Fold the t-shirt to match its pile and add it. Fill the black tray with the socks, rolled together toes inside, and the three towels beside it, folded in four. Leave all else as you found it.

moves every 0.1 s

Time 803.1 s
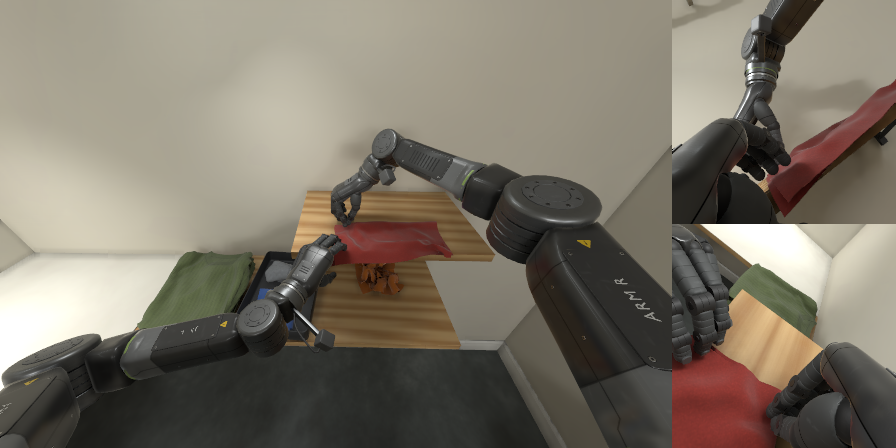C535 R506589377503600500400503507000t513542624i522550625m503551625r488551622l473553609e566543311 L499597346541558570471582450056t515489625i521418626m504418625r488418622l473419611e395597285 E500535

Rt501502499m501499500
Rt502504499i500501500
Rt502504499
Rm500498499
Rt501503499
Ri501503500
hold
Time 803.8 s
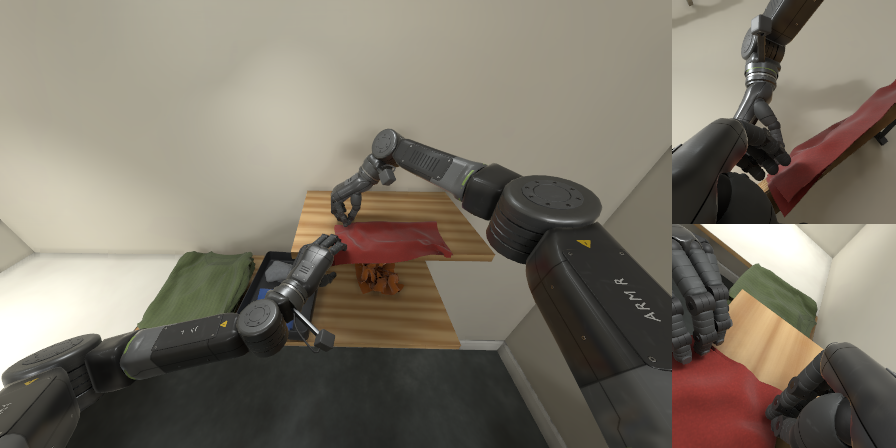C535 R506589377503600500400503507000t512542624i522548625m503551625r488551622l473553610e566543311 L499597346541558570471582450056t515489625i521418626m504418625r488418622l473419611e395597285 E500535

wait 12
Rt501502499
hold
Rt501503499
hold
Ri502504501
R501497499t501498500i501508502m500503500r499504500l499504500 L501500499498500501500
R501495499500500501500t501488500i502515502m500507499r500508500l499509500 L501502499496500502500
R500493499500500502500t501481500i501522501m500516500r500517500l500516500 L501501499495500503500
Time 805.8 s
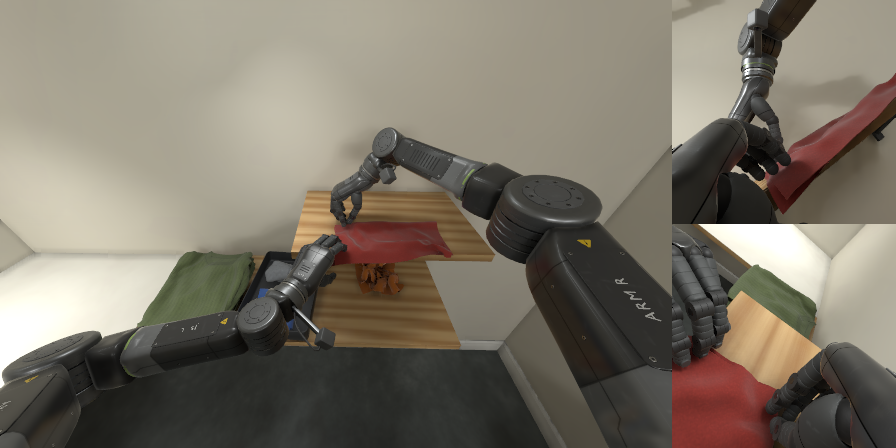C535 R506588377502600500400502507004t513536623i523556627m503555625r487556622l472558610e566543311 L499598346540561568469579447056t515489625i521418626m504418625r488418622l473419611e395597286 E500535

R501492499500500503500i501517500m501512500l501514500 L500501499495501503500
R501491499i499511499m501511500 L500499501
R501491498501500502500i498504499m500506500r500504500l500505500 L500499503
R500492498501500503500t501499501 L501499505
